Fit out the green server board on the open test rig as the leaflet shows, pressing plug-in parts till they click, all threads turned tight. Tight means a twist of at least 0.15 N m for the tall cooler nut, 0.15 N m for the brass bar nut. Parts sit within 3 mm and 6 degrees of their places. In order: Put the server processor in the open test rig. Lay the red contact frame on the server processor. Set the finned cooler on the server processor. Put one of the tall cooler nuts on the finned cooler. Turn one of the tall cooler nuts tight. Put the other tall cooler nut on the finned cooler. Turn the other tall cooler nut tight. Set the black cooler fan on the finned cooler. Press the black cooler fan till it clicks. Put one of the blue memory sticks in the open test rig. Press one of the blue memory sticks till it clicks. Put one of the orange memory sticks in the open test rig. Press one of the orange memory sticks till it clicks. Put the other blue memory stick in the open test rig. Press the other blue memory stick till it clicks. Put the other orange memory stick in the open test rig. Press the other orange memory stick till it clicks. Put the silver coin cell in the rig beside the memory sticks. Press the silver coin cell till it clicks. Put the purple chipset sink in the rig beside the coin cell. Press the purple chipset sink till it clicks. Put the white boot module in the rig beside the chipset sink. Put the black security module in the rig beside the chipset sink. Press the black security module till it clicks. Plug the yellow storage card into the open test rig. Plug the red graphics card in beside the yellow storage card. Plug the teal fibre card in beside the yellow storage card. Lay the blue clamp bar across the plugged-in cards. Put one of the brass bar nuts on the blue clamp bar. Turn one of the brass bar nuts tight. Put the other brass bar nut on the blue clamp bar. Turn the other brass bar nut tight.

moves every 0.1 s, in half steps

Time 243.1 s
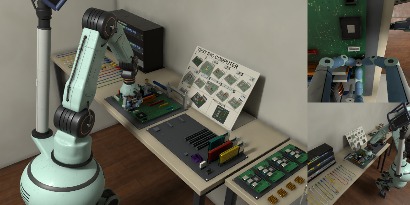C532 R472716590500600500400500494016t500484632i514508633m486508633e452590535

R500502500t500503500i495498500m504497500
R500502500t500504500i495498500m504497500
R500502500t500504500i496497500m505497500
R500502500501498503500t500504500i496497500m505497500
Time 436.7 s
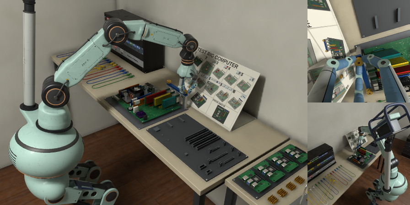C532 R543694598500600500404500528017t500484647i515508646m486509646e461612577

R500500500500606500500
R500500500500606500500t500507497i490496495m508494496
R500500500500606500500t500508496i489495494m509493495
R499500502500606500500i488495494m510493495
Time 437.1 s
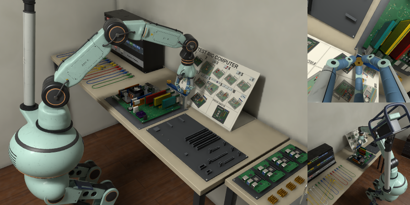C532 R543695598500600500444500583017t500484647i515508646m486509646e461612577

R499500502501602498500
R500498500501604498500t500509496
R500498500500606500500m509494495
R502500501500604500500
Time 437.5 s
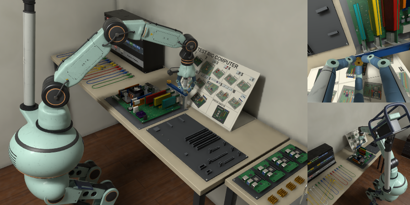C532 R542694598501600500518500598017t500484646i514508646m486508646e460611577

R500500500500604500500
R500498500502604501500
R500498500502606501500
R500500500500606500500
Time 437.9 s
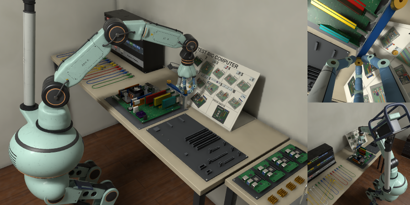C532 R542695598500600500582500557017t500484646i514508646m486508646e461612577

R500500500500604500500
R502498501501604498500
R502498501501604498500
R500498500500606500500
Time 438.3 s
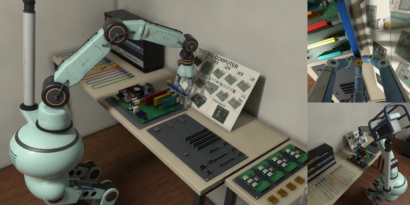C532 R543695598500600500599500483017t500484646i514508646m486508646e461611577

R500500500500604500500
R500500500500604500500
R500498500500604500500
R500498500500606500500
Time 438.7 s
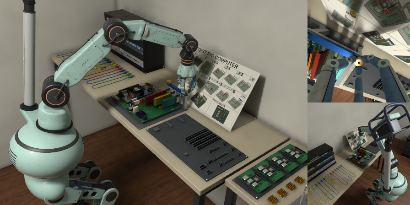C532 R543695598500600500549500413017t500484646i514508646m486508646e461612577

R500498500500604500500
R500498500501604498500
R500498500501606498500i488496495m509492495
R500498500500606500500
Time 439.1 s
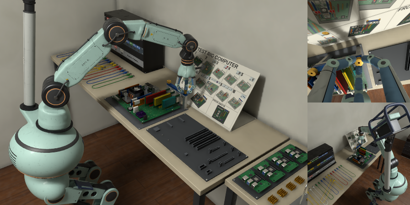C532 R543695598501600500474501403017t500484646i514508646m486508646e460611577

R500498500500604500500
R500500500500606500500
R500500500500600500500
R500498500500562500500
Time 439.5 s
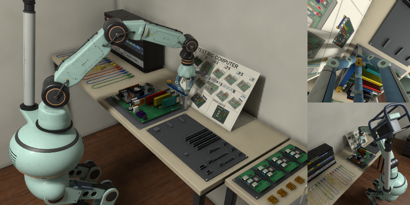C532 R543695598500600500419500442017t500484646i514509647m485508646e461612577

Ri489494494m510493495
R500498500500504500500
hold
hold
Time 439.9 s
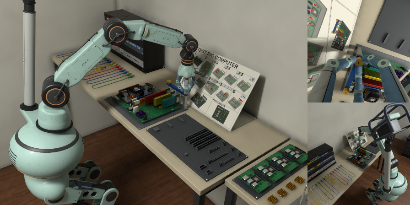C532 R543695598500600500410500457017t500484646i514509647m485508646e461612577

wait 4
Rm511494494
hold
hold
R497498501t500504498i494497497m505497497
Rt500499500i499500500m500499500
Rt500498500i502501500m498501500
Rt500497500i503502500m496502500
hold
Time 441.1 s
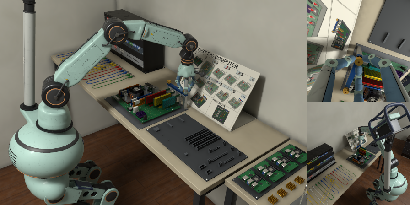C532 R542694598500600500410500457021t500482647i516510647m484509646e460611577

Rm498501500
Rt500499500
Rt500499500
R500500500500476500500
R500500500500434500500t500499500
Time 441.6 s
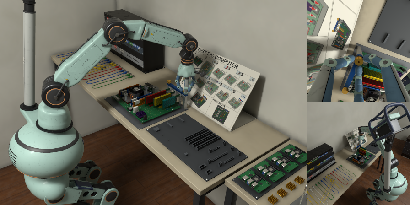C532 R542694598500600500413500451025t500480647i518510647m482510646e460611577

R500500500500406500500
R500500500500398500500
R500500500500396500500
R500500500500394500500
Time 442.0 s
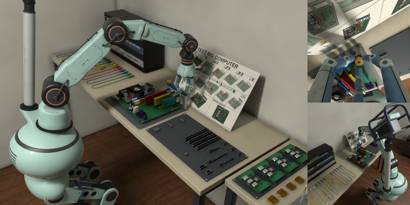C532 R542694598500600500468500405026t500479647i518510647m482510646e460611577

R500500500500394500500
R500500500500396500500
R500500500500394500500
R501500498498394499500
